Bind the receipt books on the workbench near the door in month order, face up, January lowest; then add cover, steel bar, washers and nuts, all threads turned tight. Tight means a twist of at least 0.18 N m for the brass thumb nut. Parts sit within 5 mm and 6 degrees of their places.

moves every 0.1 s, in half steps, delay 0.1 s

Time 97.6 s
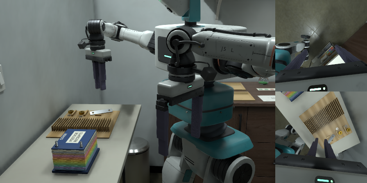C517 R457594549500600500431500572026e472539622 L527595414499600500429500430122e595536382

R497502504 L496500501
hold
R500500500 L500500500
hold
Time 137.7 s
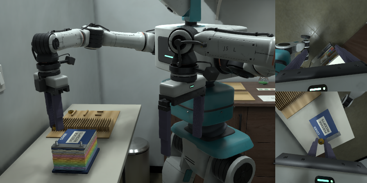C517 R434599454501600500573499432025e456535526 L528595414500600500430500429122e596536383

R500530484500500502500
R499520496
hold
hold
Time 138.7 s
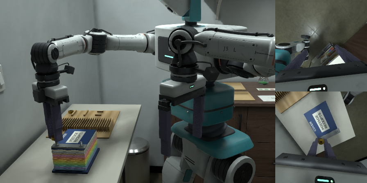C517 R434605449500600500574500432025e459539520 L528595414500600500430500429122e596536383

R500504500
R500506500
R500508500
R500508500
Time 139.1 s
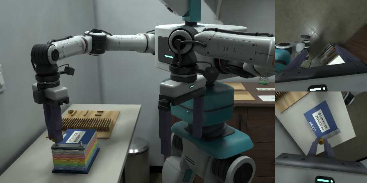C517 R434606449500600500574500432025e459540520 L528595414500600500430500429122e596536383

R500508500
R500508500
R500508500
R500508500
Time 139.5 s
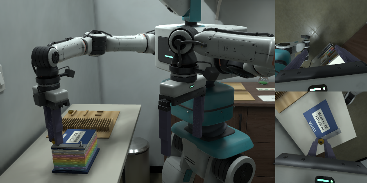C517 R434608449500600500574500432025e458540520 L528595414500600500430500429122e596536383

R500508500
R500506500
hold
hold
R500504500500550500500
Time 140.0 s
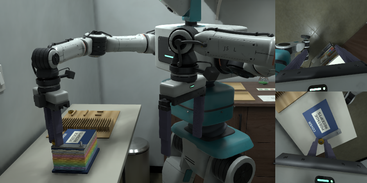C517 R434609449500600500574500432025e458541520 L528595414500600500430500429122e596536383

R500504500500600500500e500494502
R500504502500614500500
R500504502500616500500
R500504502500618500500e500494502
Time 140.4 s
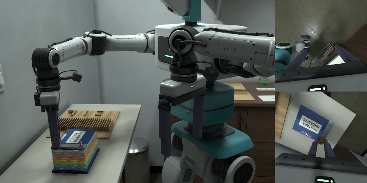C517 R434609449500600500512500401025e458540520 L528595414500600500430500429122e596536383

R500504502500618500500
R500504502500616500500
R500504502500616500500
R500504502500616498500e502492500
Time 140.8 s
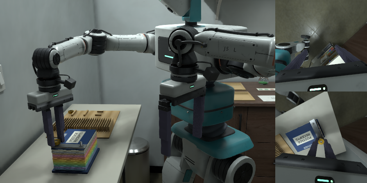C517 R434609449499600499430499428025e458540521 L528595414500600500430500429122e596536383

R500504502500616498500
R500504502502618500500
R500504502502616500500
R502504502500616498500e500496498
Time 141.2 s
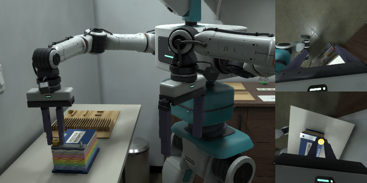C517 R434609449499600500400499499025e459538520 L528595414500600500430500429122e596536383

R502504502500616498500
R502504502500616500500
R502504502500616500500e500494498
R502504502500616498500
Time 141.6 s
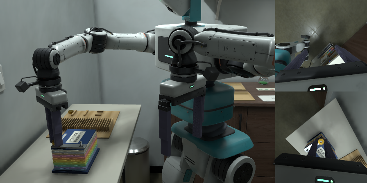C517 R434609449499600499445500583025e459538520 L528595414500600500430500429122e596536383

R502504502500616498500e503494496
R502504502500616498500
R502504500500618498500
R502504500500618498500e505492497
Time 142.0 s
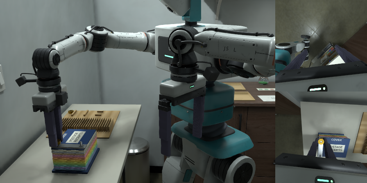C517 R434609449500600500531500595025e459536520 L528595414500600500430500429122e596536383

R502504500500616500500
R502504500500616500500
R500504500500608500500
R500504500500566500500
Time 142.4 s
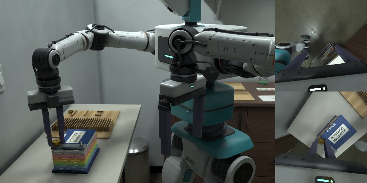C517 R434609449500600500589500545025e460535520 L528595414500600500430500429122e596536383

R500504500500522500500
hold
hold
R500500500500500500500
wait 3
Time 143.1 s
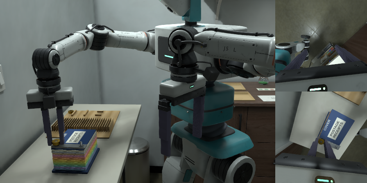C517 R434609449500600500599500517025e460534520 L528595414500600500430500429122e596536383

R500500500500500500510
hold
hold
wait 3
R500502500500480500500
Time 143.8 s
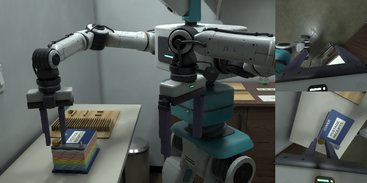C517 R434609449500600500599500517035e460534519 L528595414500600500430500429122e596536383

R500502500500436500500
R500502500500400500500
R502502500500388500500e498504500
R500500502500386500500
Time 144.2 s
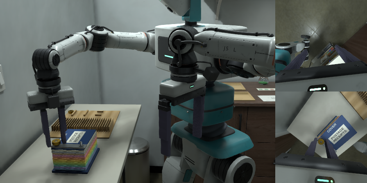C517 R434609449500600500582500557035e459536520 L528595414500600500430500429122e596536383

R500498500500386500500
R500500502500388500500e498504500
R500502500500388500500
R500500500500388500500
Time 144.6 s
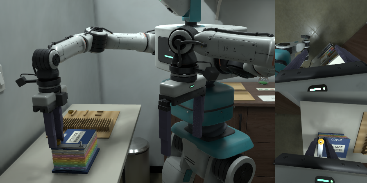C517 R434610449500600500509500600035e459537520 L528595414500600500430500429122e596536383

R500500500502388500500
R500500500500386500500e500502498
R500500500500386500500
R500500500500386502500
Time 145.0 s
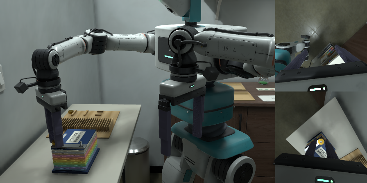C517 R435610449501600500429500571035e459538520 L528594414500600500430500429122e596536383

R500502500500386500500e500504500
R500500500500388500500
R500498500500388500500
R500500500500386500500e500504498
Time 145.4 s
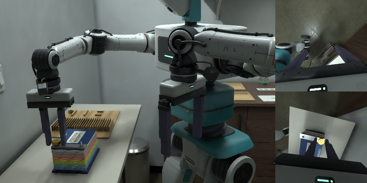C517 R434609449500600500400500492035e458539520 L528595414500600500430500429122e596536383

R498500500500386502500
R500500500500388502500
R500500500500388500500e500500500
R500500500500386500500
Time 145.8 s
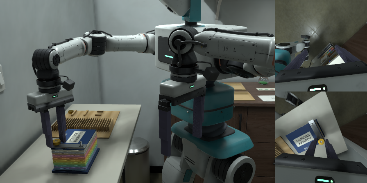C517 R434609449500600500434500425035e458541520 L528595414500600500430500429122e596536383

R500500500500386500500
R500502500500388500500e500502500
R500502500500388500500
R500498500500404500485
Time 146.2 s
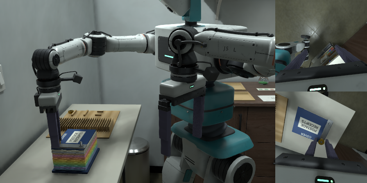C517 R434610449500600500525500403035e458541520 L528595414500600500430500429122e596536383

R500500500500450500500
R500500500500486500500
hold
R500500500500520500500
